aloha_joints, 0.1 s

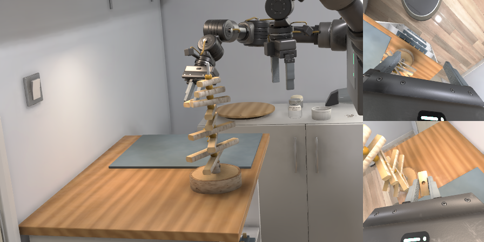R joints 93 13 -81 80 -54 2 -91, 640 68 239, 26 66 -71, 93 -36 1, 24. L joints 146 42 -109 139 -71 42 -153, 342 259 322, 0 0 -100, -34 94 0, 110. Torso joints 742. Base. Camera 303 1804 611, 21 -95 -24, -98 -19 -8
[2.555, 0.740, -1.900, 2.429, -1.245, 0.730, -2.672, 1.00, 1.623, 0.231, -1.421, 1.391, -0.951, 0.042, -1.592, 0.22, 0.742, 0.000, 0.000, 0.000]

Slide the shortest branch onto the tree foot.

[2.556, 0.741, -1.900, 2.429, -1.245, 0.730, -2.671, 1.00, 1.705, 0.195, -1.375, 1.441, -1.027, -0.017, -1.419, 0.00, 0.742, 0.000, 0.000, 0.000]
